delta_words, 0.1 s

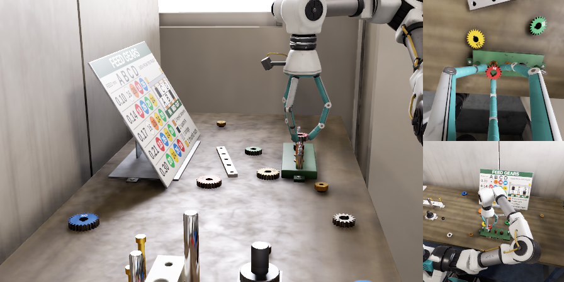R 205 346 1225, 0 100 -1, 56 1 83, 34, tips 0 -23 199, 20 12 199, -21 11 199. Base. Camera 1324, 0 28 96, 100 1 0

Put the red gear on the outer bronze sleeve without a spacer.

R down 6 tipaway 0 close 14t500509498i488493496m512492496 B500500500
